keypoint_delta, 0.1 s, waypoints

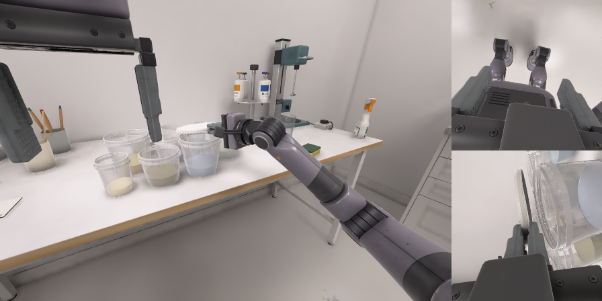R -42 151 535, -68 13 72, 9 99 -10, 9. L -127 52 161, 0 100 0, 89 0 46, 94. Camera 326, 0 39 92, 100 0 0

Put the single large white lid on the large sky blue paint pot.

R500510500501509499499491501
